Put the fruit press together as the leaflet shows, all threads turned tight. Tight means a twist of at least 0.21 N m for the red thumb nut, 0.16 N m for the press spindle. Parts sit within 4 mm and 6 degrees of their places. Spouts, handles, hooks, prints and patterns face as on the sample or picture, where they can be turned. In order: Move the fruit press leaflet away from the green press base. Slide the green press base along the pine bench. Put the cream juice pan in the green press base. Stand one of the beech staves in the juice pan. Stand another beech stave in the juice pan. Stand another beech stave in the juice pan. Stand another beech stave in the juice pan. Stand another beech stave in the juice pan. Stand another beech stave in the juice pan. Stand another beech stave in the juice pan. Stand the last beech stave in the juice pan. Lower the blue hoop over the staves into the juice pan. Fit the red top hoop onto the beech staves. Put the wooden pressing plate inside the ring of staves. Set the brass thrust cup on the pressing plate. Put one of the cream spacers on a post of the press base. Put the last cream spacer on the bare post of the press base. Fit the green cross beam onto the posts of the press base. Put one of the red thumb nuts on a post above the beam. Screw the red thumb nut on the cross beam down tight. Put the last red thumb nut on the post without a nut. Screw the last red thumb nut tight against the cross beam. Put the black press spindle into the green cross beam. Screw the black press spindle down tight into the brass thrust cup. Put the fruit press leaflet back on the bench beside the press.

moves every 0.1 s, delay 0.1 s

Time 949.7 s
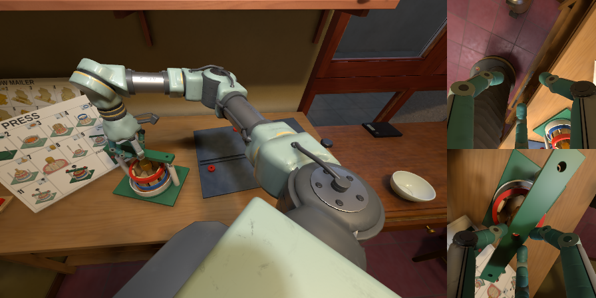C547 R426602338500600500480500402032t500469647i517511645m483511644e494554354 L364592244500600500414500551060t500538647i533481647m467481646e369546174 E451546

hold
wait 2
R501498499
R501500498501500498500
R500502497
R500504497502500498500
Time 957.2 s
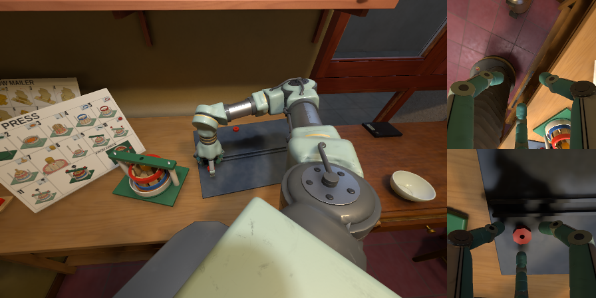C547 R484639353500600500595500468056t500464646i532518646m469518647e553563358 L364592244500600500414500551060t500538647i533481647m467481646e368546175 E451546

Rt500505500i496498500m505497500
Rt500505500i496498500m505497500
Rt500505500i496498500m505497500
Rt500505500i496498500m505497500
Rt500505500i496498500m505497500
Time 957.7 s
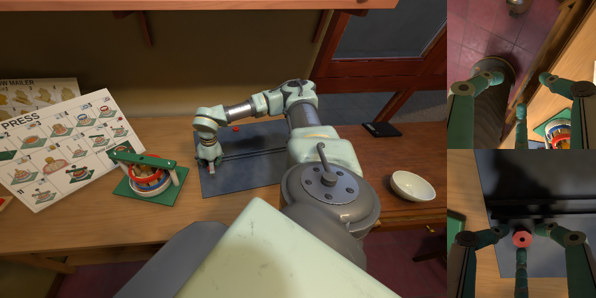C547 R484640353500600500595500468041t500472646i526515646m476514647e552564358 L364592244500600500414500551060t500538647i533481647m467481646e368546175 E451546

Rt500505500i496498500m505497500
Rt500505500i497497500m505497500
Rt500505500i497497500m505497500
Rt500505500i496498500m505497499
Rt500501500i499500500m502499499
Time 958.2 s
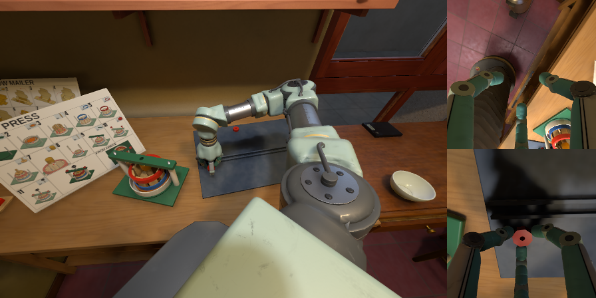C547 R484640353500600500595500468029t500479647i522512647m482510647e552564358 L364592244500600500414500551060t500538647i533481647m467481646e368546175 E451546

Rt500505498i493496497m508495496
Rt500510495i487492493m514492492
Rt500513494i483490492m517490491
Ri484491492
hold
